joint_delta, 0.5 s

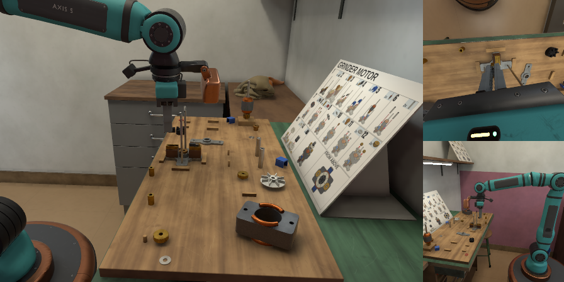R joints -15 -9 111 7 79 -10, 536 155 118, -5 12 -99, -39 91 13, 6. Camera 807 -484 357, -22 90 -38, 97 25 2

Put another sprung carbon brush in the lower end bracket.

R483506532510447612494
